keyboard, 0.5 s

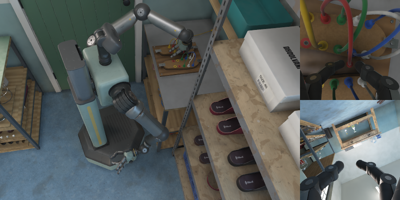R -193 1678 558, -94 7 -34, 30 -30 -90, 22, tips 0 -21 145, 23 103 129, 0 19 147, -23 103 129. L 299 1241 1222, 9 93 34, 96 -17 22, 18, tips 0 18 145, 23 -100 132, 0 -17 147, -23 -102 129. Base. Camera 2089, 4 84 54, 100 -4 0

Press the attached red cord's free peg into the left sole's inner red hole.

L> x18 thumb 0 -5 -2 middle 0 10 -4
